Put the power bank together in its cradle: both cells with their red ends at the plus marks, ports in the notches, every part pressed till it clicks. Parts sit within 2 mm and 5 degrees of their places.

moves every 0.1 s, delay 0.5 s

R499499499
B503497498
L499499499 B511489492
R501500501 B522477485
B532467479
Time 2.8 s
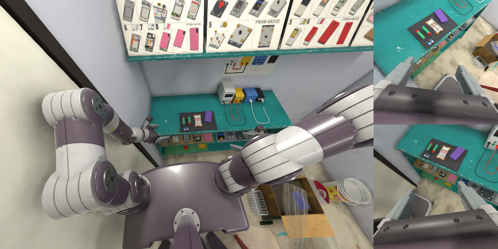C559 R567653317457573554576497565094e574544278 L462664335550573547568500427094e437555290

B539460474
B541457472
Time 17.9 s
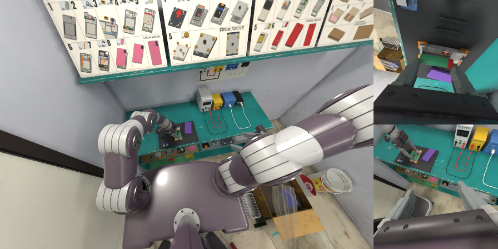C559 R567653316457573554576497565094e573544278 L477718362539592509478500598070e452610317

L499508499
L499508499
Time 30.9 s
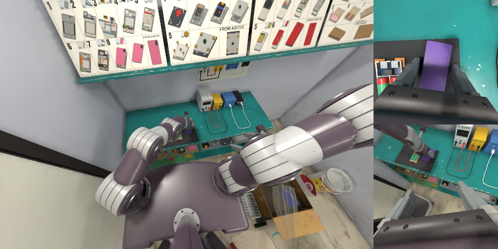C559 R566652316457573554576497565094e572544278 L500726380501591542600500499070e479622315

L499499499500500500460
L499499499500500500460
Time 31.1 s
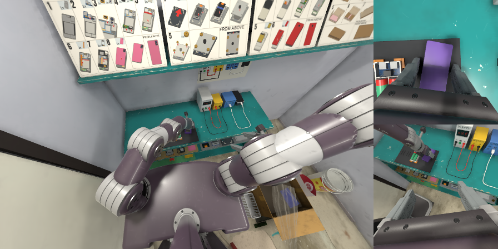C559 R566652316457573554576497565094e572544278 L500727381501590543600500499070e479623315

L499499498500500500490
L499499498500500500490
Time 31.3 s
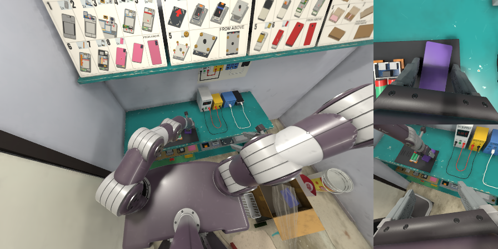C559 R566652316457573554576497565094e572544278 L500727381501590543600500499070e479623315

L499496499501500500490
L499492499
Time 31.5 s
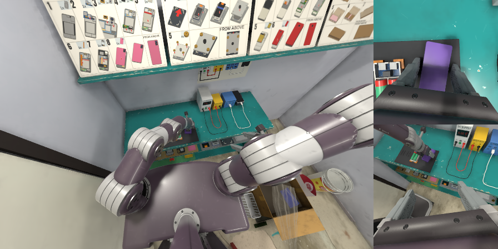C559 R566652316457573554576497565094e572544278 L500727381501590543600500499055e479623315

L498486499
L495482496499498500500
L485482491499495500500
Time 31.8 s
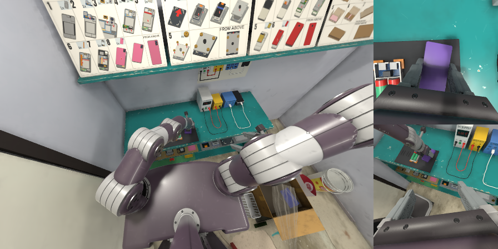C559 R566652316457573554576497565094e572544278 L500727381501590543600500499055e479623315

L474486484500491500500
L463493478500488500500
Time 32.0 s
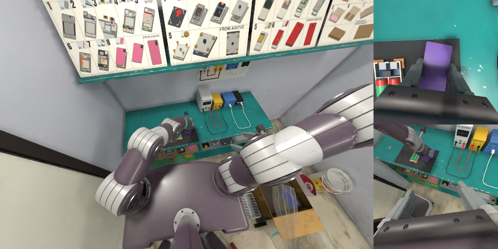C559 R566652316457573554576497565094e572544278 L500726381501590543600500499055e478622314

L459499476500487501500
L466503480500489501500
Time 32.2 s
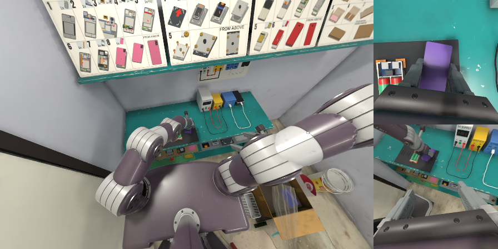C559 R566652316457573554576497565094e572544278 L499723381501590543600500499055e478618314

L478504487500492501500
L489502494
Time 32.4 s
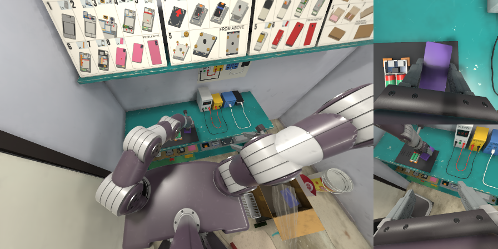C559 R566652316457573554576497565094e572544278 L496720379499590543600499503055e476614312

hold
hold
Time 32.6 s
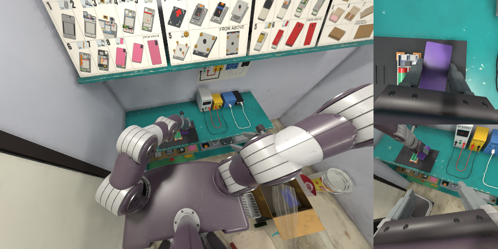C559 R566652316457573554576497565094e572544278 L488718374496590543599499512055e472613308

hold
L495500496
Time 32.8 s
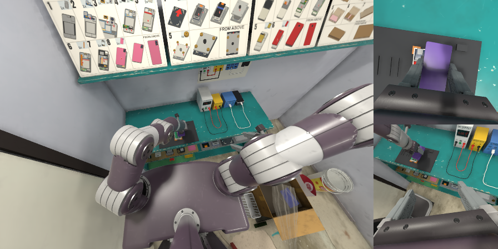C559 R567652317457573554576497565094e573544278 L482719371492590543598499519055e470613306

L492500495
L491501495
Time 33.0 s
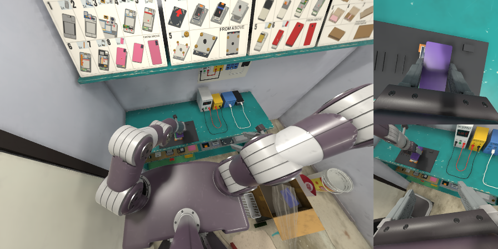C559 R567652317457573554576497565094e573544278 L481720370491590542598500521055e470613306

L492503495
L495505497
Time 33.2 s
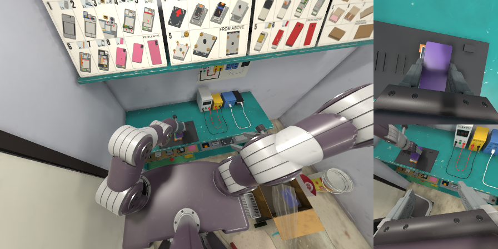C559 R567652316457573554576497565094e573544278 L481720370491590542598500521055e469613306

L498506498
L499506499
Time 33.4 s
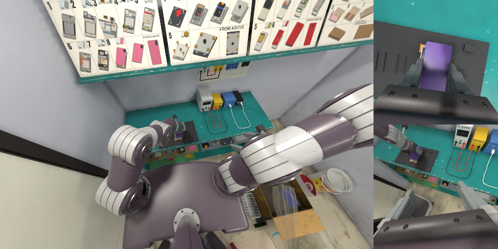C559 R567652316457573554576497565094e573544278 L480720369491590542598500521055e469613305

L500506499
L499506499
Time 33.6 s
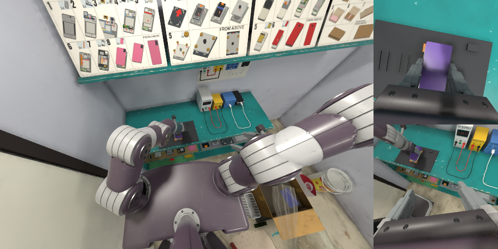C559 R567652316457573554576497565094e573544278 L478720368491590542598500521055e468613305

L499505499500500499500
L499507499
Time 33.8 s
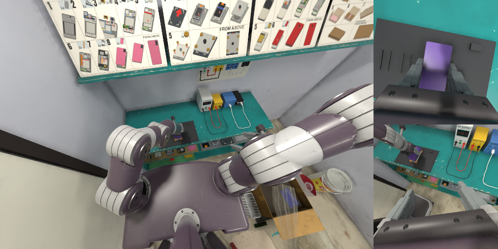C559 R567652317457573554576497565094e573544278 L477722368491590542598500521055e468615305

L499509499
L499509499
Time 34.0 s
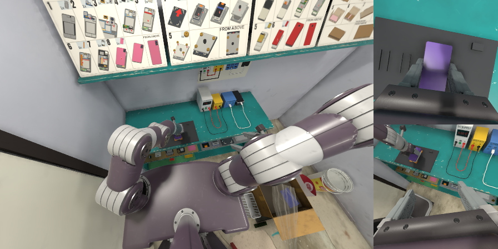C559 R567652316457573554576497565094e573544278 L477723368491590542598500521055e468616305

hold
hold
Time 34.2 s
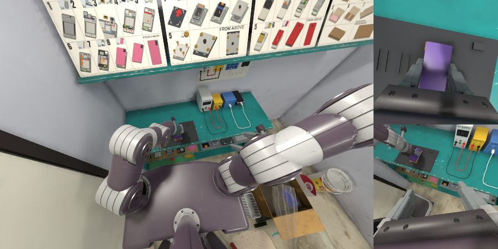C559 R567652317457573554576497565094e573544278 L477724368491590542598500521055e467617305

L499505499
L499501498500500500515
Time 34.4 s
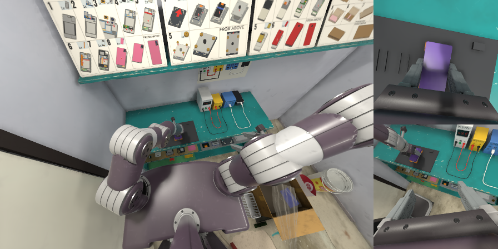C559 R567652317457573554576497565094e573544279 L477724369491590542598500521055e468617306

L499500498500500500511
hold
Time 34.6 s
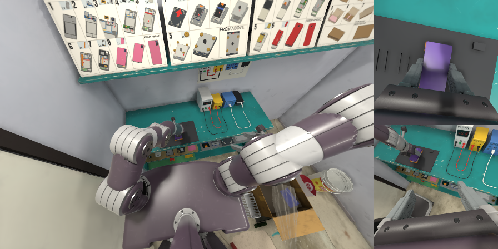C559 R567652317457573554576497565094e573544279 L478724369491590542598500521055e468617306

L499498499
hold
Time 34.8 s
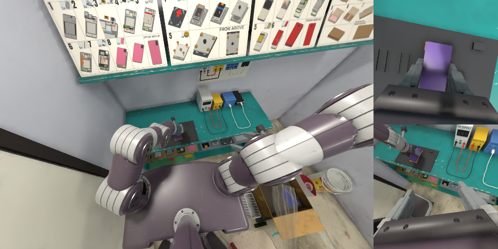C559 R567652317457573554576497565094e573544279 L477724369491590542598500521055e468617306

L499497499
L499494499
